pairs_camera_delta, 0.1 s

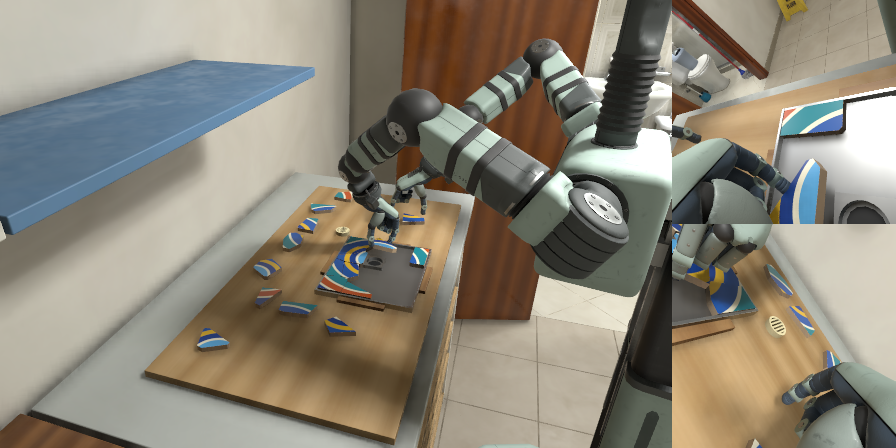R 186 -36 1328, -1 89 45, -99 -6 10, 47, tips 13 -1 104, 13 80 106, 6 36 62, -8 34 55. L 105 41 1189, -13 94 33, -86 6 -51, 24, tips 12 -14 104, 12 -64 105, 5 -38 53, -8 -36 47. Base. Camera 639, 0 -89 -46

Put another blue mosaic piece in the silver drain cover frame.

R: position x=+19 y=+0 z=+26 rotation rx=+0.1 ry=-1.0 rz=-0.8 grip=-1 thumb thumb_x=+0 thumb_y=+0 thumb_z=+0 index index_x=+0 index_y=+0 index_z=+0 middle middle_x=+0 middle_y=+0 middle_z=-1 ring ring_x=+0 ring_y=+0 ring_z=+0 | L: position x=-1 y=+0 z=+11 rotation rx=+0.0 ry=+1.7 rz=+1.3 grip=-15 thumb thumb_x=+2 thumb_y=-14 thumb_z=-3 index index_x=+2 index_y=+14 index_z=-3 middle middle_x=+0 middle_y=+0 middle_z=+0 ring ring_x=+0 ring_y=+0 ring_z=+0 | base forward=+0 left=+0 turn_left=+0.0
